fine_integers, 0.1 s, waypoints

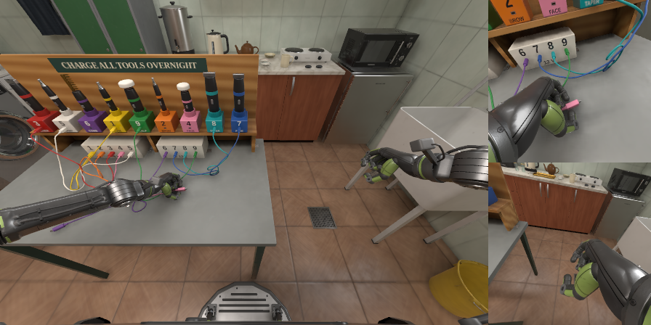R 439 -373 166, 16 43 -89, 96 -26 4, 16, tips 17 25 107, 17 69 108, 7 43 74, -10 40 66, -21 39 59. L 481 257 -1, 7 -45 -89, -100 -8 -4, 12, tips 18 -28 107, 17 -66 108, 6 -44 74, -10 -40 66, -21 -39 59. Base. Head 0 46. Camera 102 0 557, 70 0 -72, 0 -100 0
43921,-37299,16639,-22425,-17283,-5801,1590,1683,2524,10662,1699,6913,10776,654,4313,7377,-979,3987,6593,-2094,3949,5916,48099,25703,-117,20515,-19037,5351,1161,1758,-2818,10667,1746,-6603,10754,590,-4355,7401,-973,-3991,6605,-2144,-3900,5950,0,0,0,5,8011

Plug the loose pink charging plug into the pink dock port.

43896,-37279,16655,-22453,-17230,-5838,1591,1618,2490,10620,1699,6961,10787,655,4314,7387,-985,3978,6580,-2164,3948,5882,48136,26189,-14,20050,-19432,5236,1180,1736,-2743,10658,1713,-6698,10717,657,-4318,7470,-1028,-4081,6443,-2103,-3877,5917,-2,-48,1,-17,7997
